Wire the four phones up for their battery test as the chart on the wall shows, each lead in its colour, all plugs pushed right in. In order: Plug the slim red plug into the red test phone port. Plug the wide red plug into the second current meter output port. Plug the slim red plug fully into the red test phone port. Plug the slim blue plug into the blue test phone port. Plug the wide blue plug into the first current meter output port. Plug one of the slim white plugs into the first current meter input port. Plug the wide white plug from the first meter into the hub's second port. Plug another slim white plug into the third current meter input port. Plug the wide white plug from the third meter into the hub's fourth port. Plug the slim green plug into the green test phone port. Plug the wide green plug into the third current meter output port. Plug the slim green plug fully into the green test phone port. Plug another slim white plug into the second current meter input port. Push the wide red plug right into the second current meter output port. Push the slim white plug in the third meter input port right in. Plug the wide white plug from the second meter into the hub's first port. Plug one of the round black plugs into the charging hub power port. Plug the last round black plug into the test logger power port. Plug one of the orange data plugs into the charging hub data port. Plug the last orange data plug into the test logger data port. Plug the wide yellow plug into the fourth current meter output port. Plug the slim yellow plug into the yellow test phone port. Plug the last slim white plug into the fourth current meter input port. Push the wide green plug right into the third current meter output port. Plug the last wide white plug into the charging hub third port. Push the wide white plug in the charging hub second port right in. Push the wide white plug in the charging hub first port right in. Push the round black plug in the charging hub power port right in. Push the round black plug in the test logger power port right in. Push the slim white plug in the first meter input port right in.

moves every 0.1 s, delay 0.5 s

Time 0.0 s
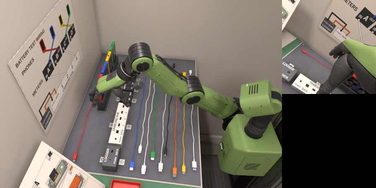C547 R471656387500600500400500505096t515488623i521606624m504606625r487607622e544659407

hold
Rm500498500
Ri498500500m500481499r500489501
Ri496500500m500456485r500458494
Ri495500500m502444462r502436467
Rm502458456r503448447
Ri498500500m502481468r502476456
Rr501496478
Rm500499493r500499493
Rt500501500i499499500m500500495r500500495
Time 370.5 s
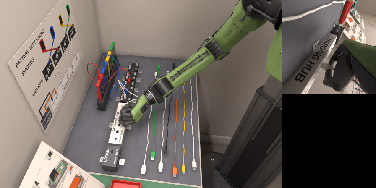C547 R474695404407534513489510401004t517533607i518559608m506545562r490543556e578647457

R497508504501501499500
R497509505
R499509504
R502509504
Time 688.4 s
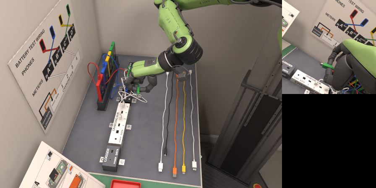C547 R495643391477597500403477511000t518537606i521555608m507545562r490543555e524600463

R500492500e500490501
R500496500
hold
hold
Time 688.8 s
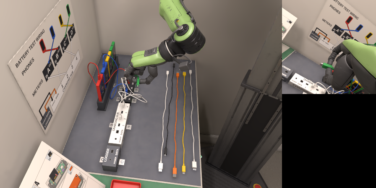C547 R495633391477597500403478511000t518537606i521555608m507545562r490543555e524590463

hold
B498500504
B492500516
B484500534
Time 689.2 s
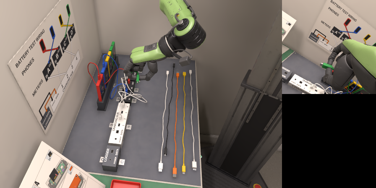C547 R495630391478597500403478511000t518537606i521555608m507545562r490543555e524585463

R501499500 B478499546
B478499545
B484500532
hold
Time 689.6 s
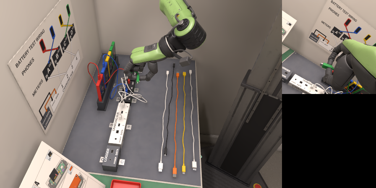C547 R495630391478597500403478510000t518537606i521555608m507545562r490543555e524585463

R498501499
hold
hold
hold
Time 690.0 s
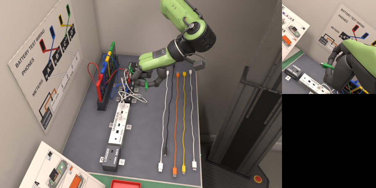C547 R502630383478597497403478499000t518537606i521555608m507545562r490543555e522586458

R499505509504501500500
R495512517508503500500
R491520527512505500500
R489524535515506499500
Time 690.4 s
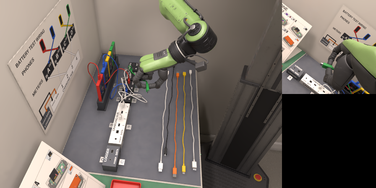C547 R502631381478597497403478497000t518537606i521555608m507545562r490543555e521585457

R490524541517506499500
R492521543518506499500
R493519544518506499500t501511494i500490494
R493518545518506499500t501513493i500488493
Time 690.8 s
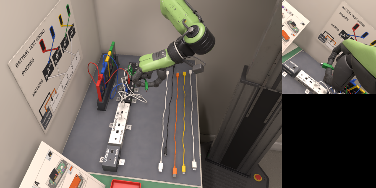C547 R501634387478597505402478499000t518537606i521555608m507545562r490543555e522585458

R493516546518506499500t500509495i499491495
R493513546518505499500t500510495i500491495
R495511547518505499500t501512493i502489493
R495509548518505499500t501509495i502491495
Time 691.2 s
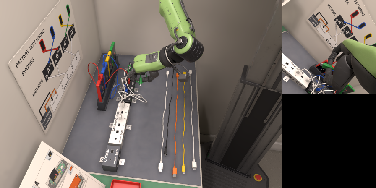C547 R497644406481593531402479502000t518537606i521555608m507545562r490543555e524583461

R496507548518504498500
R496505548518504498500t500509495
R495503549518504498500t500511494i501490494
R495501549518503497500t500509495i501491495
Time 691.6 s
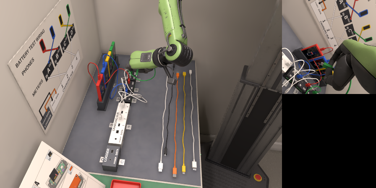C547 R494650427486582556402480504000t518537606i519555608m507545562r490543555e526581465

R495499548517502497500
R494497549517502497500t500511494i501490494
R493495549517502496500t501509495i502491495
R491494548517502495500
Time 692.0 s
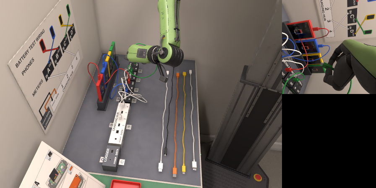C547 R492652448492564576402482506000t518537606i519555608m507545562r490543555e527579468

R488493547516501494500t501511494i502490494
R486493545515500493500t501513493i502488493
R487494534511499494500t501514491i500487491
R490497521506499496500t502516490i499486490
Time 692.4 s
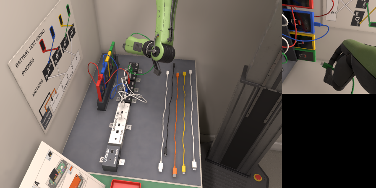C547 R490651470498543590401485505000t518537606i519555608m507545562r490543555e528576470

R494499510t502515491
Rt501510495i502490494m500501499
R500499499500500500500t501508496i502491495m500501500
hold
